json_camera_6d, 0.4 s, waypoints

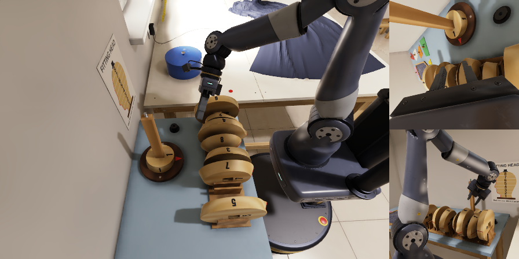R 17 -52 634, -26 93 25, -2 -26 97, 41. Base. Camera 627, -3 -61 -79
{"arm": {"position": [0.017, -0.052, 0.634], "rotation": [-0.967, -0.242, -0.086, -0.021, -0.261, 0.965], "gripper": 0.041}, "base": [0.000, 0.000, 0.000]}

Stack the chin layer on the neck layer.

{"arm": {"position": [0.115, -0.083, 0.635], "rotation": [-0.934, -0.241, -0.264, -0.036, -0.673, 0.739], "gripper": 0.041}, "base": [0.000, 0.000, 0.000]}
